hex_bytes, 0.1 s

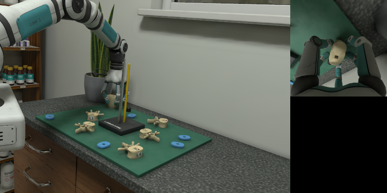R -112 340 1231, 1 100 0, 77 -1 63, 52, tips 0 -34 147, 34 -11 147, 20 27 147, -20 28 147, -33 -11 147. Base. Camera 391, 3 24 97, 99 -10 0

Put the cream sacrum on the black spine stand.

800800800800800800C5B8007DA7FC83A7ED7FA7E67E17FA7EA8177FC82F8087FB800800800
